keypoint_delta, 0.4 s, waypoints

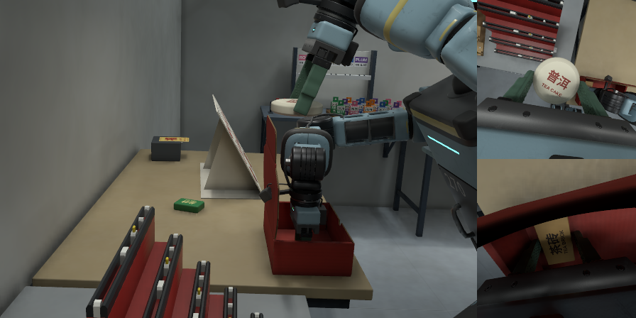R 156 464 1018, 1 100 0, -2 0 100, 61. L 98 98 777, -34 94 1, 1 -1 100, 78. Base. Camera 484, 1 24 97, 100 -4 0

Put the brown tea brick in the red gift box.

R502470500496500500496500500 L500499500500500495500500504 B500500500
